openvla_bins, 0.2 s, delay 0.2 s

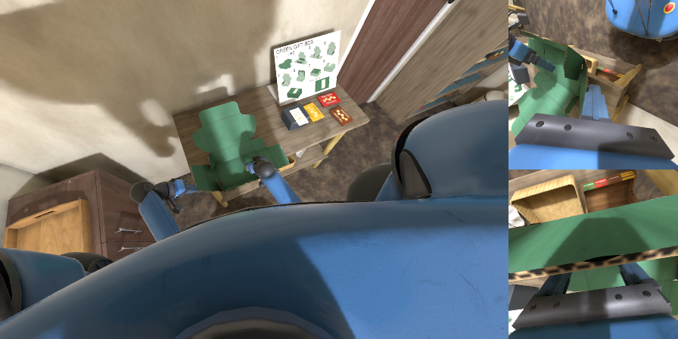R -4 -40 902, -23 -20 95, -93 35 -15, 83. L -262 87 765, 50 4 86, -75 51 41, 0. Base. Head -16 67. Camera 1635, 0 -39 -92

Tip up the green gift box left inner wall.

128 128 128 128 128 128 226 151 100 127 123 108 134 106 128 128 128 128 128
